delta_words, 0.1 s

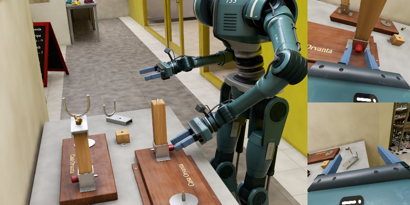R -72 479 1699, -96 13 -23, -23 2 97, 110. L 41 592 1188, -89 42 -18, -19 1 98, 40. Base. Camera 1477, -2 34 94, 100 6 0

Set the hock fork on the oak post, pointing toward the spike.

R right 0 L right 25 up 34 tipaway 1 ccw 1 tipright 5 B500500500
